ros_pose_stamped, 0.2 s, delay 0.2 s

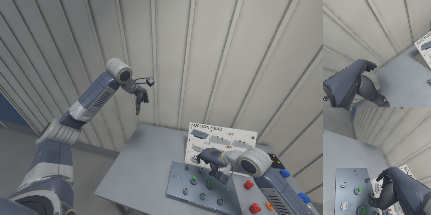R 449 -106 242, 2 2 -100, 68 74 3, 35, tips 15 12 125, 16 81 126, 6 43 73, -10 41 62, -21 39 58. L 564 243 466, 0 0 -100, -100 0 0, 96, tips 15 12 123, 21 -106 124, 4 -106 125, -13 -107 122, -28 -104 102. Base. Camera 122 24 767, 82 21 -54, 25 -97 0
right_pose: {position: {x: 0.4491, y: -0.1064, z: 0.2423}, orientation: {x: 0.363, y: 0.932, z: 0.015, w: 0.007}}
right_gripper: {position: 0.0346}
right_thumb: {thumb_x: 0.0150, thumb_y: 0.0125, thumb_z: 0.1248}
right_index: {index_x: 0.0157, index_y: 0.0808, index_z: 0.1257}
right_middle: {middle_x: 0.0061, middle_y: 0.0433, middle_z: 0.0726}
right_ring: {ring_x: -0.0097, ring_y: 0.0408, ring_z: 0.0618}
right_little: {little_x: -0.0214, little_y: 0.0394, little_z: 0.0576}
left_pose: {position: {x: 0.5639, y: 0.2430, z: 0.4665}, orientation: {x: 0.707, y: -0.707, z: -0.001, w: 0.002}}
left_gripper: {position: 0.0960}
left_thumb: {thumb_x: 0.0151, thumb_y: 0.0120, thumb_z: 0.1231}
left_index: {index_x: 0.0211, index_y: -0.1057, index_z: 0.1242}
left_middle: {middle_x: 0.0040, middle_y: -0.1062, middle_z: 0.1253}
left_ring: {ring_x: -0.0125, ring_y: -0.1069, ring_z: 0.1215}
left_little: {little_x: -0.0281, little_y: -0.1044, little_z: 0.1022}
base: {forward: 0.0000, left: 0.0000, turn_left: 0.000}

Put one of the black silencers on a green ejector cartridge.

right_pose: {position: {x: 0.4262, y: -0.2050, z: 0.2544}, orientation: {x: 0.409, y: 0.912, z: 0.014, w: 0.006}}
right_gripper: {position: 0.0353}
right_thumb: {thumb_x: 0.0150, thumb_y: 0.0121, thumb_z: 0.1248}
right_index: {index_x: 0.0156, index_y: 0.0810, index_z: 0.1257}
right_middle: {middle_x: 0.0061, middle_y: 0.0437, middle_z: 0.0742}
right_ring: {ring_x: -0.0097, ring_y: 0.0407, ring_z: 0.0647}
right_little: {little_x: -0.0215, little_y: 0.0394, little_z: 0.0592}
left_pose: {position: {x: 0.5631, y: 0.2419, z: 0.4669}, orientation: {x: 0.707, y: -0.707, z: -0.001, w: 0.001}}
base: {forward: 0.0001, left: -0.0002, turn_left: 0.000}
